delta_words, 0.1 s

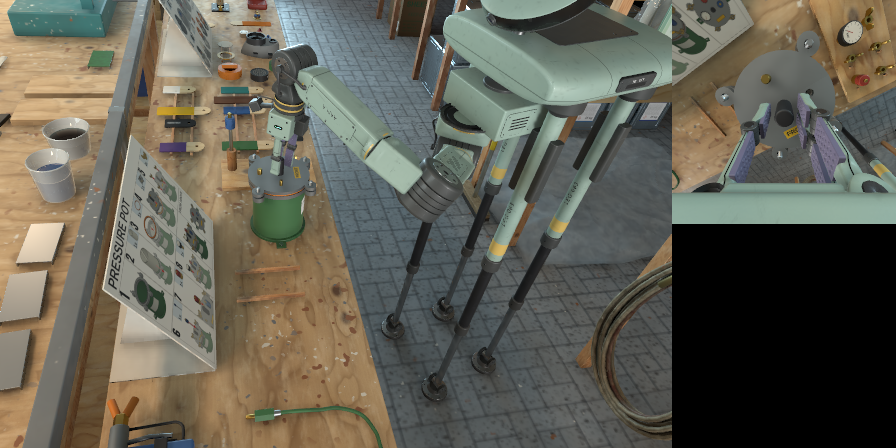R -62 685 943, -10 99 3, 34 0 94, 34. Base. Camera 879, 7 67 73, 100 -10 0

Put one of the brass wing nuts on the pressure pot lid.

R up 2
